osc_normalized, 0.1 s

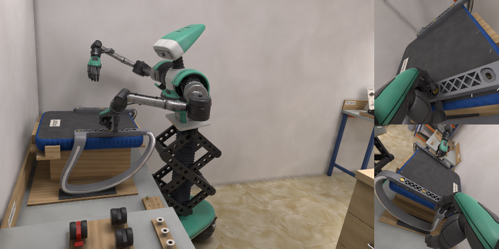R 470 -369 420, -1 0 -100, 16 99 0, 56, tips 15 12 124, 21 82 125, 4 82 125, -13 83 121, -28 84 110. L 450 226 269, 6 0 -100, -33 94 -2, 13, tips 18 -27 107, 17 -67 108, 7 -43 74, -10 -40 66, -22 -39 60. Base. Camera 612 1533 739, -37 -88 -30, -93 35 10

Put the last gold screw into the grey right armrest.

[0.000, 0.000, 0.000, 0.000, 0.000, 0.000, -0.17, 0.000, 0.000, 0.000, 0.000, 0.000, 0.000, 0.000, 0.000, 0.000, 0.000, 0.000, 0.000, 0.000, 0.000, 0.000, -0.002, 0.010, 0.002, 0.000, 0.000, 0.000, 0.73, 0.000, 0.000, 0.000, 0.000, 0.000, 0.000, 0.000, 0.000, 0.000, 0.000, 0.000, 0.000, 0.000, 0.000, 0.000, 0.000, 0.000, 0.000]
